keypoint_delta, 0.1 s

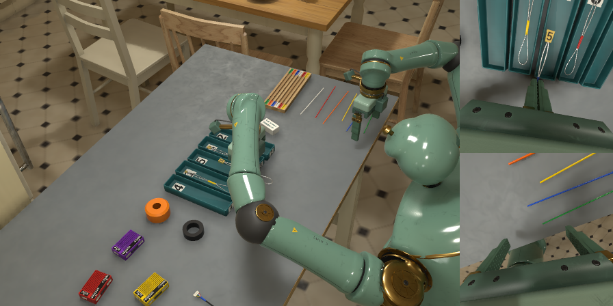R 339 980 1104, 0 100 1, 64 -1 76, 110. L -10 964 928, -2 100 1, 53 0 85, 1. Camera 1032, -4 70 72, 100 6 0

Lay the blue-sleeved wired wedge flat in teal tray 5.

R500501501500499498500499499 L464502537492501498497500505
